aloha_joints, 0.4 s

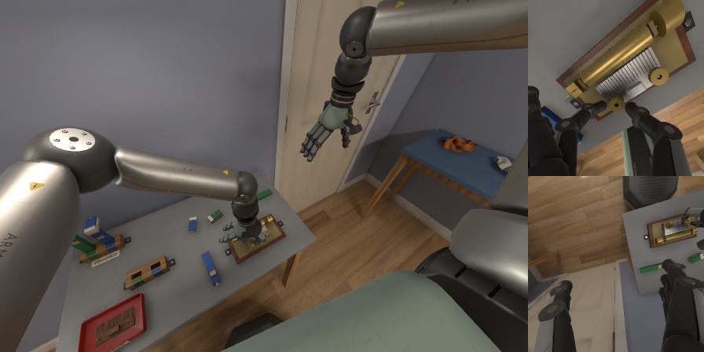R joints -29 136 31 103 -73 36 42, 502 -379 351, 0 0 -100, 0 100 0, 126, tips 0 -75 145, 23 74 147, 0 74 147, -23 74 147. L joints 100 -7 -121 96 -57 6 -108, 417 -76 66, -1 0 -100, -51 -86 0, 26, tips 0 22 145, 23 -102 129, 0 -21 147, -23 -100 131. Torso joints 788. Base. Camera 132 -30 697, 66 -24 -71, -34 -94 0
[1.741, -0.117, -2.109, 1.682, -0.996, 0.111, -1.888, 0.21, 0.000, 0.022, 0.145, 0.023, -0.102, 0.129, 0.000, -0.021, 0.147, -0.023, -0.100, 0.131, -0.501, 2.365, 0.535, 1.798, -1.270, 0.626, 0.736, 1.00, 0.000, -0.075, 0.145, 0.023, 0.074, 0.147, 0.000, 0.074, 0.147, -0.023, 0.074, 0.147, 0.788, 0.000, 0.000, 0.000]

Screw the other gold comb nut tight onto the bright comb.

[1.629, -0.064, -1.977, 1.650, -1.155, 0.030, -1.077, 0.19, 0.000, 0.022, 0.145, 0.023, -0.103, 0.129, 0.000, -0.020, 0.147, -0.023, -0.103, 0.128, -0.510, 2.371, 0.535, 1.788, -1.267, 0.628, 0.733, 1.00, 0.000, -0.075, 0.145, 0.023, 0.074, 0.147, 0.000, 0.074, 0.147, -0.023, 0.074, 0.147, 0.789, 0.000, 0.000, 0.000]
